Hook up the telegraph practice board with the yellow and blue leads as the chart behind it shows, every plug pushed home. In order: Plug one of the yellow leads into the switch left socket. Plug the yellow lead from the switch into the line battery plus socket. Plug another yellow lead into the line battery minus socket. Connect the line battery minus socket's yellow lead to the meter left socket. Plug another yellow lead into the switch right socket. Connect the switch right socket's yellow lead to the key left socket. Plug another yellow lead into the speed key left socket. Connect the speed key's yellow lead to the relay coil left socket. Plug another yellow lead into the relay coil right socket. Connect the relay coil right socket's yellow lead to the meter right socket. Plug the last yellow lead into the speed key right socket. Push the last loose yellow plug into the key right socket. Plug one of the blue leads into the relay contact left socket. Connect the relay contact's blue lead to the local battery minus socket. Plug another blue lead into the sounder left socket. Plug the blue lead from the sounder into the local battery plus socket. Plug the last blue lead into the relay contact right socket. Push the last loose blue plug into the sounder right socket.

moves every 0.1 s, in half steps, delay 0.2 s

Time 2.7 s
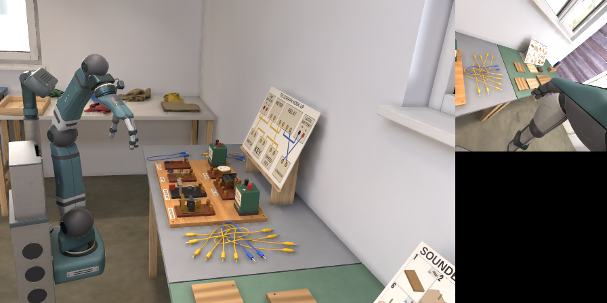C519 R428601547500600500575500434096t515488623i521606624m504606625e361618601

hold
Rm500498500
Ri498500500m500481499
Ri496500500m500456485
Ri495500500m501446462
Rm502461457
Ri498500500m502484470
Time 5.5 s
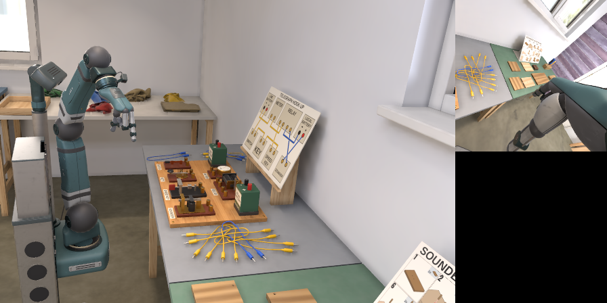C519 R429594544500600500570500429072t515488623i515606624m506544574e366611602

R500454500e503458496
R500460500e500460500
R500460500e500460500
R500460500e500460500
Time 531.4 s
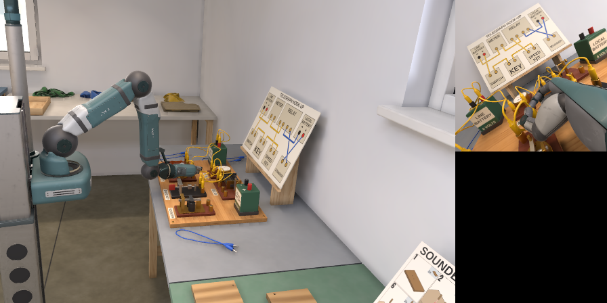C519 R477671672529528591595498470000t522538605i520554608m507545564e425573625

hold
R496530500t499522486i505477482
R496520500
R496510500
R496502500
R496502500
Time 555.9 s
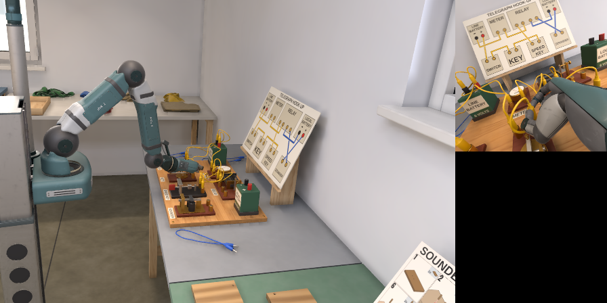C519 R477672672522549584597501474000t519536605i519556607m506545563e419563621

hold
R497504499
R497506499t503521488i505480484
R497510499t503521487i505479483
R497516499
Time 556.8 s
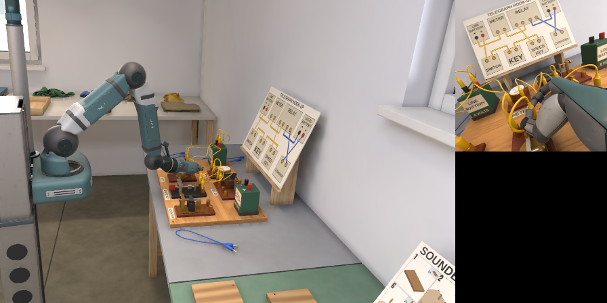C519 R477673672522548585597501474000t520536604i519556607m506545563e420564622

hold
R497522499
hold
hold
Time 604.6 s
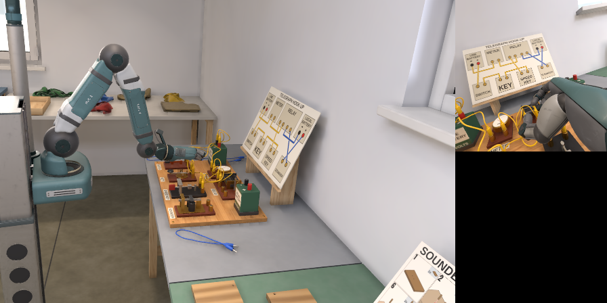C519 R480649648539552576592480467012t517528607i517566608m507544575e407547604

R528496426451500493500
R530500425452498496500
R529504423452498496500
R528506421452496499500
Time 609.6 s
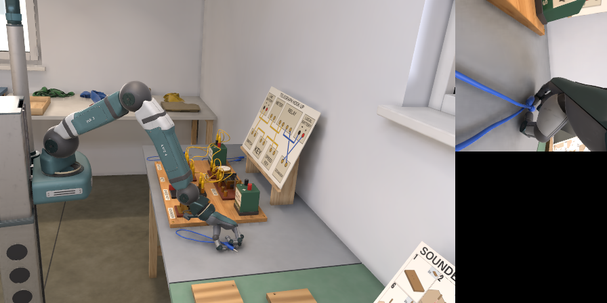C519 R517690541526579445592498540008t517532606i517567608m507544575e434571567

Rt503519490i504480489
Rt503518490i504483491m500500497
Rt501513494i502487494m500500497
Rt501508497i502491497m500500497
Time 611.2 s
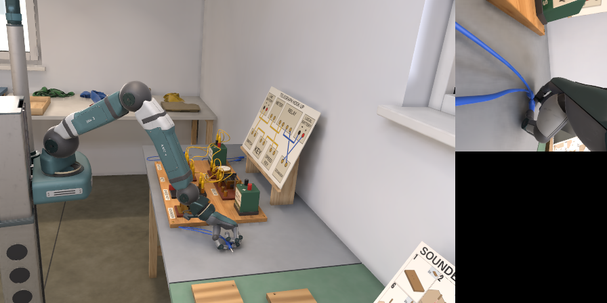C519 R517690541526579445592498540001t517536605i518560607m507545563e434571567

hold
hold
Rm499499511
Rt500503499i500497499m499499509
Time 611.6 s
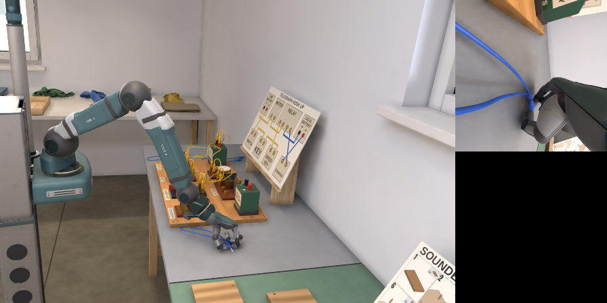C519 R517690541526579445592498540003t517535606i518561607m507544563e434571567

Rt501506498i501495498m500500503
Rt501506498i501494498m500500497
hold
Ri501495498m500500497
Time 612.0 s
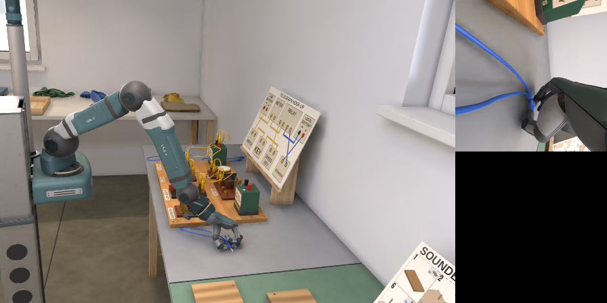C519 R517690541526579445592498540000t518537605i518560607m506543570e434571567

Rt501505498m500500497
Ri501494498m500500497
Rm500500497
hold
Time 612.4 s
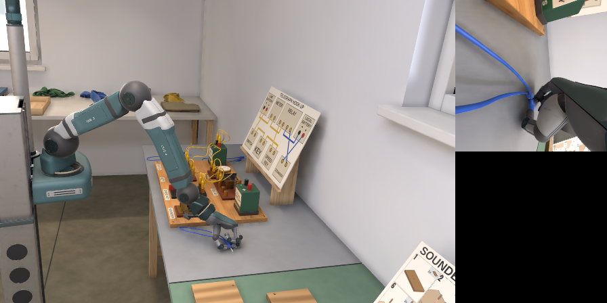C519 R517690541526579445592498540000t518537605i518560607m506543566e434571567

hold
Rt501506497i501494497m500502499
hold
hold
Rt500503499i500497499
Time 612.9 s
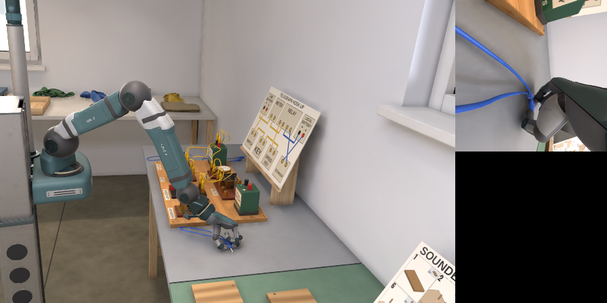C519 R517690541526579445592498540000t518537606i518559608m506544563e434571567

Rt500499500i500499500m500499500
Rt500498500i500502500
Rt500496500i500504500
hold
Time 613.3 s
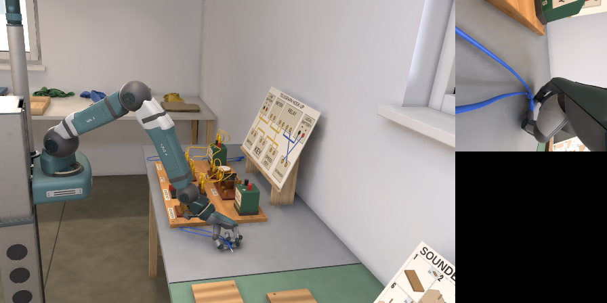C519 R517690541526579445592498540002t518536606i518560608m506544563e434571567

hold
hold
hold
hold
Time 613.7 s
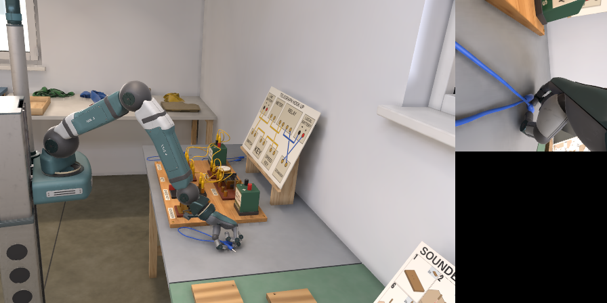C519 R517690541526579445592498540006t518532606i518563608m506544563e434571567

hold
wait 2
R499500503
R497500506
R495498512500498500500
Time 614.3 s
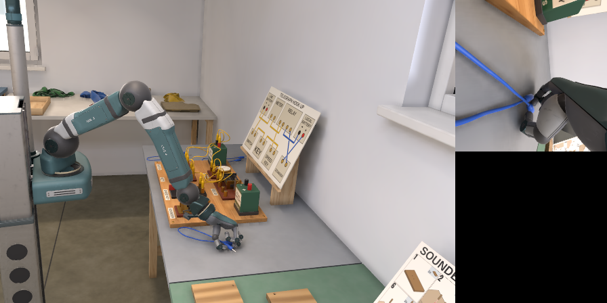C519 R517690541526579445592498540007t518532606i518564608m506544563e434571567

R495498512
R496498509
Ri500500499
hold
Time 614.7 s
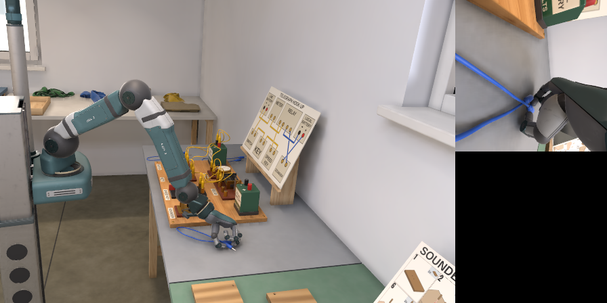C519 R516689543527579445591498541007t518532606i518564608m506544563e434570568

hold
hold
Rt500504501i500496501m500500511
hold
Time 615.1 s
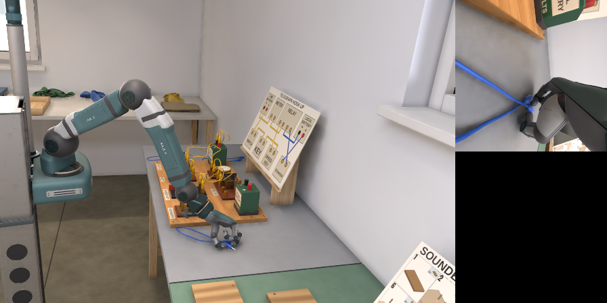C519 R516689543527579445591498541007t518532606i518564607m506544563e433570568

Rt500499500i499500500
Rt501503497i501496497m500500501
Rt501509495i502492495m500500497
Rt501513494i502488494
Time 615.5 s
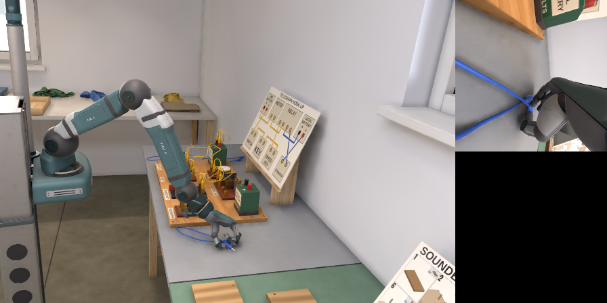C519 R516689543527579445591498541005t518533607i518562608m506544573e433570568

Rt501510495m500500497
Rt500506497i501493497m500500497
Rt500504498i501495498m500500497
Rm500500497
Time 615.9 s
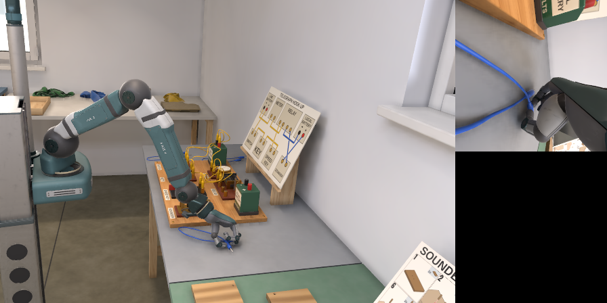C519 R516689543527579445591498541000t518536605i518560607m506544570e433570568

Rt500505498i501494498m500500497
Rm500500497
hold
Rt501506498i501494497m500501498
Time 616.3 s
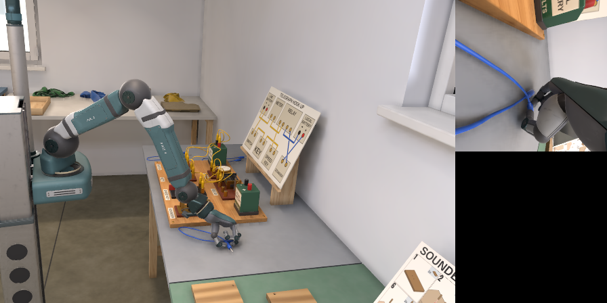C519 R516689543527579445591498541000t518536605i518560607m506544566e433570568

hold
hold
hold
R500498500
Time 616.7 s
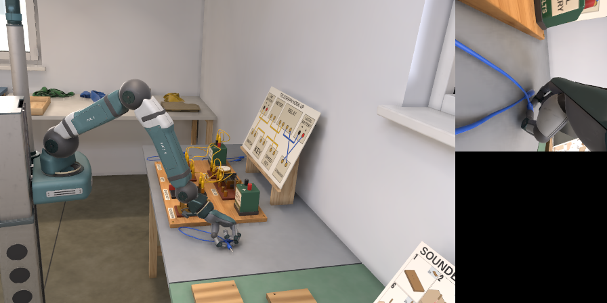C519 R516689543527579445591498541001t518536606i518560607m506545563e433570568

R500492500
R500484500
R500474500
R500466500
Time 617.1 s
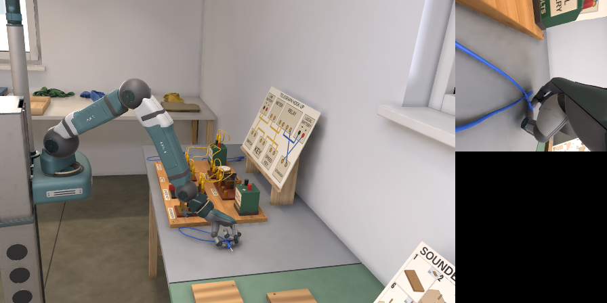C519 R516688543527579445591498541001t518536606i518560607m506545563e433569568

R500462500
R500466500
R500474500
R500486500
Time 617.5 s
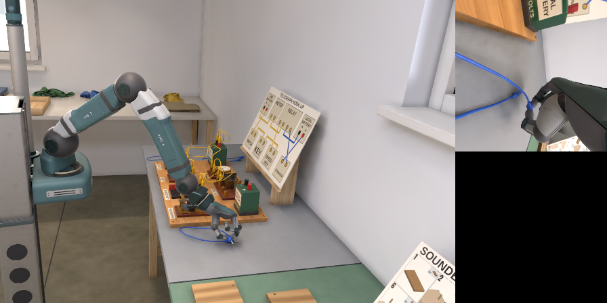C519 R516681543527579445591498541001t518536606i518560607m506545563e430565569

hold
hold
R500488516500496500500
R499474535
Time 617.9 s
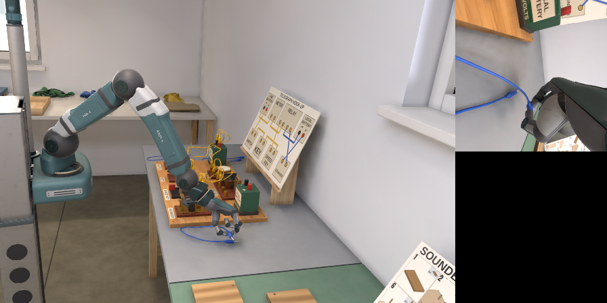C519 R516678544527579445591498541001t518536606i518560607m506545563e428563570

R496462555510500497500
R494456569521506493500
R495454578532512492500
R495458583538516491500
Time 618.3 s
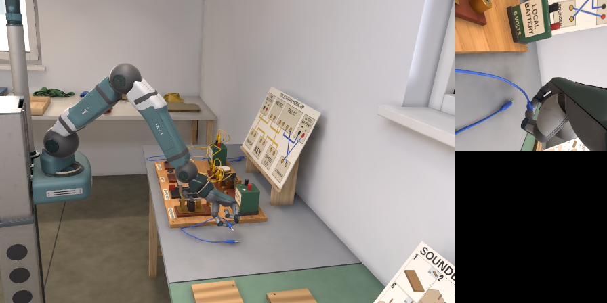C519 R516672553528582450591494542001t518536606i518560608m506545563e425559573

R497464582541518491500t500507497i501493496
R496470580543520490500t500508496i502491495
R496476575545520491500t500509495i502490495
R495482574546522493500t501511494i502489494
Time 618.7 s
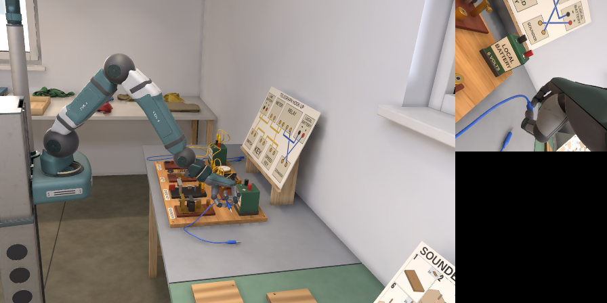C519 R514664570529591471594478526001t518536606i518560607m506545563e419552579

R495486574546520493500t501512493i502488493
R496490573545520494500t501513493i503487492
R495494571545520496500
R496496573548520496500
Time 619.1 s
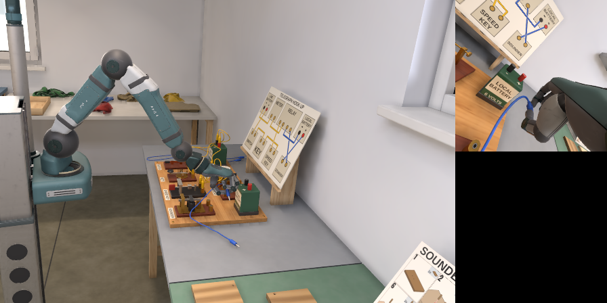C519 R513660587532595498595468501001t518536606i518560608m506545563e415550584

R495500574547518499500
R495504574547516499500
R494508576547516499500
R495514578548514501500
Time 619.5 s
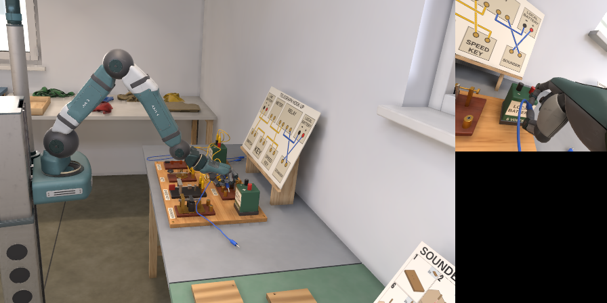C519 R512659604536590527592470476000t517537606i523559608m506545563e415550589

R495518583547512502500
R495520587545510503500
R495522583536506503500
R495524574525500504500i497489493m500501499
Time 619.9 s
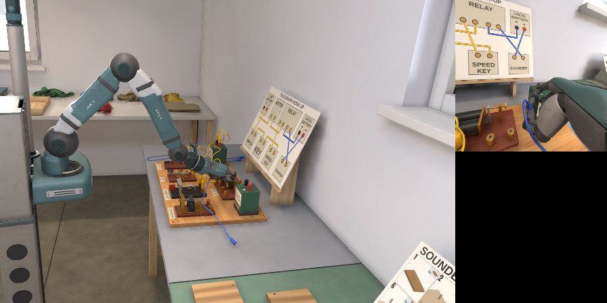C519 R511662622539576552589483458000t517538606i523559608m506545563e419553595

R497520557514498501500t502510494i497489494
R497514540504496500500t502507497i498492496
R496510527500496500500t502506497i501493497
R499506514500496500500
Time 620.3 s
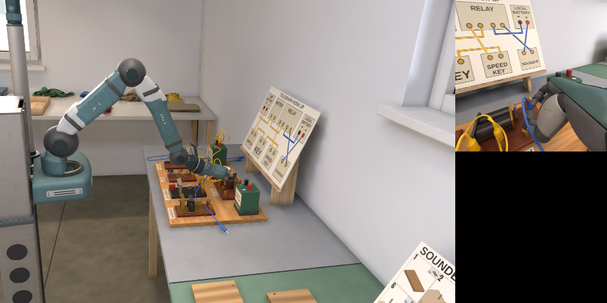C519 R511666637538567564589492455001t516537606i518560608m506546562e423558601

R500502509
Ri501493496
hold
R500500500
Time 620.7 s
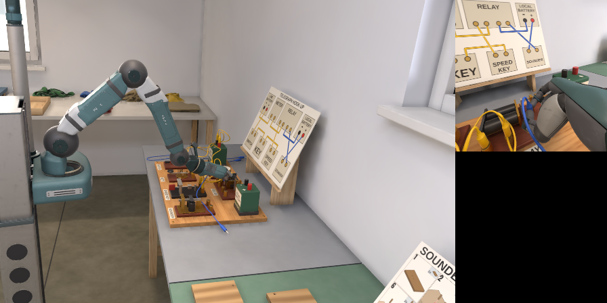C519 R510667640536567565590492457001t517536606i519559608m506546562e424560603

hold
hold
R497504499509506504500
R496510497518512508500
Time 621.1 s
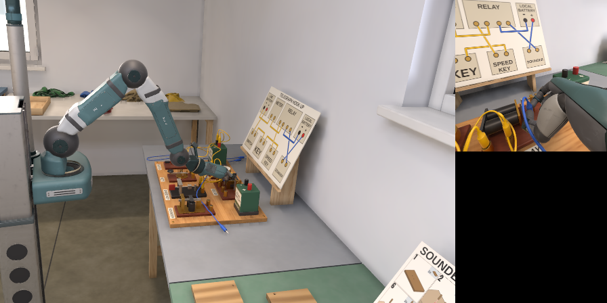C519 R510668640536567565590492457001t517536606i518559608m506546562e424560603

R499510498513508507500
R500508500
R500508500
R500508500
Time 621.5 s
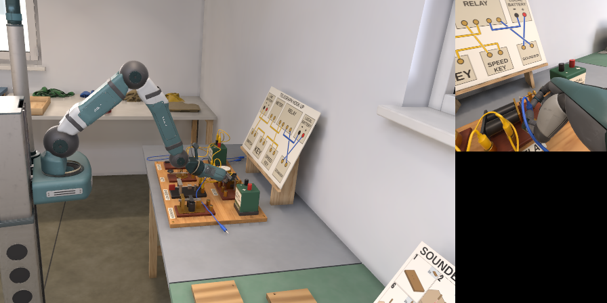C519 R510669640537563568588500452001t517536606i518559608m506546562e425561604

R499508498
R499506498
R500504500
hold
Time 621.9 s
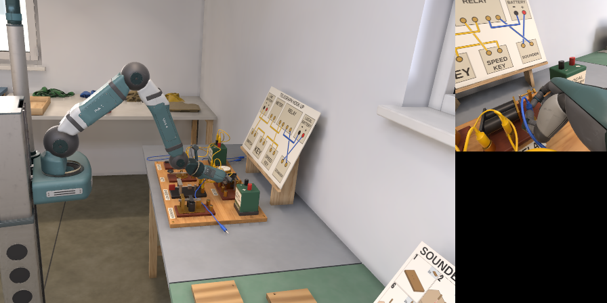C519 R510671640537563568588500452001t517536606i518559608m506546562e426562604

R500502500
hold
hold
R500504500t501509495i501491495
